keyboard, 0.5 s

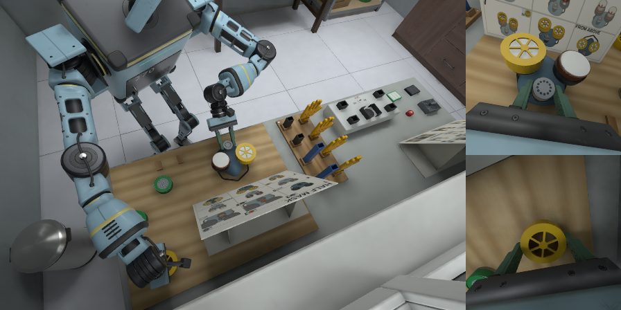R -162 803 -25, 0 100 -1, 28 -1 -96, 82. L 40 761 413, 28 65 -71, -93 -1 -37, 42. Base. Camera 839, 7 90 43, 100 -8 0

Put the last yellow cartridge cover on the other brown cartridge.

R> r37 w4 q2 x10 L> x10
